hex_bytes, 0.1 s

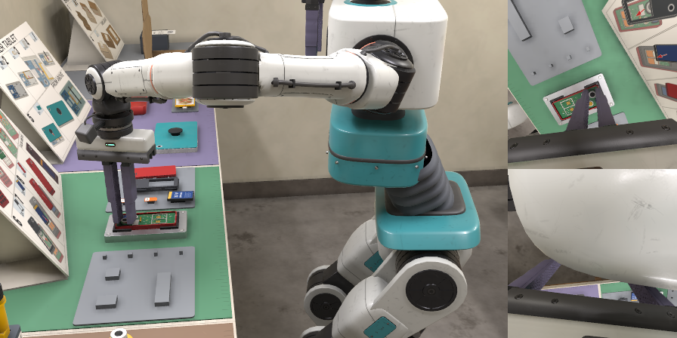R 129 312 1308, 0 100 0, -17 0 -99, 128. L -248 531 968, 0 100 0, -99 0 17, 15. Base. Camera 1371, -1 41 91, 100 1 0

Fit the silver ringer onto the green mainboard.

8008008008008008000007FF80081B800800800E79800800800
